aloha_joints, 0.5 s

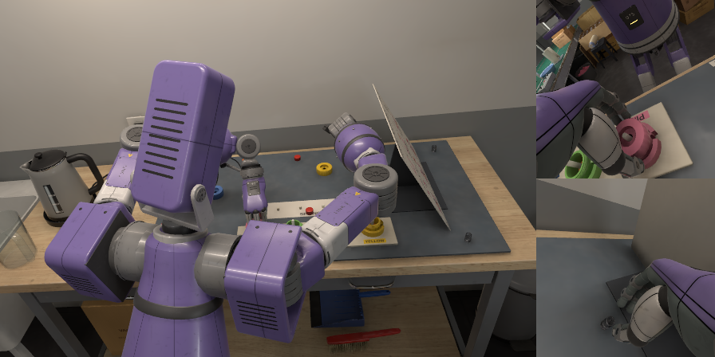R joints 117 34 -91 62 54 -76 73, 704 -288 68, 1 0 -100, 77 -64 1, 24, tips 15 27 124, 24 66 125, 6 66 125, -10 40 66. L joints 129 20 -106 93 138 -78 -95, 388 -12 66, 0 1 -100, 92 39 1, 57, tips 15 -11 125, 24 -83 125, 6 -83 125, -10 -40 65. Torso joints 408. Base. Camera -382 -394 855, 74 31 -59, 30 -95 -12
[2.253, 0.343, -1.855, 1.625, 2.402, -1.355, -1.653, 0.60, 0.015, -0.011, 0.125, 0.024, -0.083, 0.125, 0.006, -0.083, 0.125, -0.010, -0.040, 0.065, 2.048, 0.590, -1.580, 1.081, 0.951, -1.329, 1.273, 0.25, 0.015, 0.027, 0.124, 0.024, 0.066, 0.125, 0.006, 0.066, 0.125, -0.010, 0.040, 0.066, 0.408, 0.000, 0.000, 0.000]

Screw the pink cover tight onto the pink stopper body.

[2.351, 0.539, -1.964, 1.891, 2.333, -0.881, -1.100, 0.60, 0.015, -0.011, 0.125, 0.023, -0.083, 0.125, 0.006, -0.083, 0.126, -0.010, -0.040, 0.066, 2.045, 0.588, -1.582, 1.076, 0.952, -1.325, 1.273, 0.25, 0.015, 0.027, 0.124, 0.024, 0.066, 0.125, 0.006, 0.066, 0.125, -0.010, 0.040, 0.065, 0.409, 0.000, 0.000, 0.000]
